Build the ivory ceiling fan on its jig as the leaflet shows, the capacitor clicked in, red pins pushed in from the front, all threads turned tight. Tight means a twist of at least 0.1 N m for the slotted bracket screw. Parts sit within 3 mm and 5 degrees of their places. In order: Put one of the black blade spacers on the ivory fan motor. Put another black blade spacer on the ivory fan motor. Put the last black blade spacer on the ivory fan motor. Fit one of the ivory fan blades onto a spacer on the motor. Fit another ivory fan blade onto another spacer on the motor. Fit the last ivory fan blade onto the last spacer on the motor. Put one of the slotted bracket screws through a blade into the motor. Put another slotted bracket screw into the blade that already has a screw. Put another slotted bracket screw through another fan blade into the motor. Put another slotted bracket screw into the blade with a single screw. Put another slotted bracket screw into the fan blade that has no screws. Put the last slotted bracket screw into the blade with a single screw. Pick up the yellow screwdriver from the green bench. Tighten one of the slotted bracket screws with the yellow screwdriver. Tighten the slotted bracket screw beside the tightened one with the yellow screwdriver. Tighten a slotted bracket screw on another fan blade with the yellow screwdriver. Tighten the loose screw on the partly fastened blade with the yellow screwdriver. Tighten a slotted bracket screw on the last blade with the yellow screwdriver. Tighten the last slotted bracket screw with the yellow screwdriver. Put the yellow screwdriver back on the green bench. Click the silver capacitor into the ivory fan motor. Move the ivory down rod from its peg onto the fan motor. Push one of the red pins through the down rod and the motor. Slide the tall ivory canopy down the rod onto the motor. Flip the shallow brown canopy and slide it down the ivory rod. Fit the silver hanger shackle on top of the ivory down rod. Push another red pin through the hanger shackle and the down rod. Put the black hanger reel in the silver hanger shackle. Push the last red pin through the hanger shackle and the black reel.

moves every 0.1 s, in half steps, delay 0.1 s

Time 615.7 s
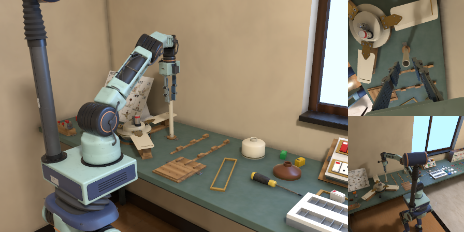C518 R493616680499600501567500575037e476543594

R500526500
R500522500
R500514500
hold
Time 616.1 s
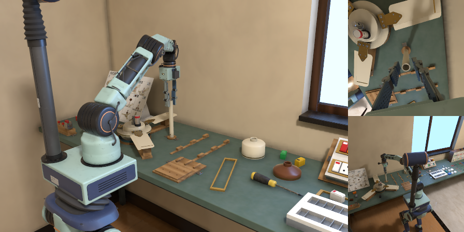C518 R493623680499600500567500575037e477544594

hold
R500498500500500500477
R500500500
hold
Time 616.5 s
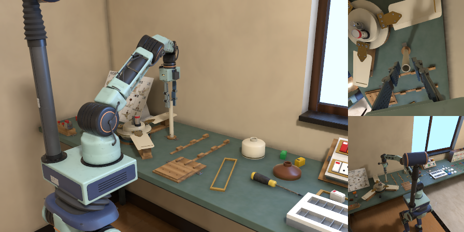C518 R493623680499600501567500575031e477544594

hold
hold
hold
R500498500498500499492
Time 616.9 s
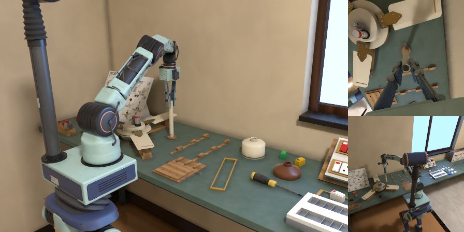C518 R493623680499600501567500575021e477544594

R500484500
R500470500
R500462500
R500462500
